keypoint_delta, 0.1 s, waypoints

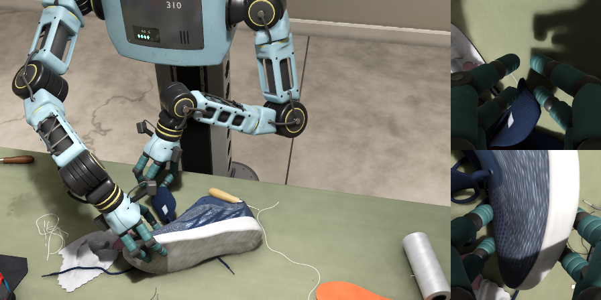R -173 896 634, 48 87 -11, 24 -26 -94, 59, tips 18 -36 130, 19 39 131, -19 29 131, -19 -38 131. L -193 912 810, -34 89 -32, 59 46 66, 8, tips 19 11 131, 19 -13 131, -19 -15 130, -19 15 132. Camera 967, -2 70 71, 100 2 0

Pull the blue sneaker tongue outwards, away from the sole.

R501500502500502504501496487t500495500i500506500m500506500r500495500 L500493504533524536469475466t500528500i500474500m500477500r500523499
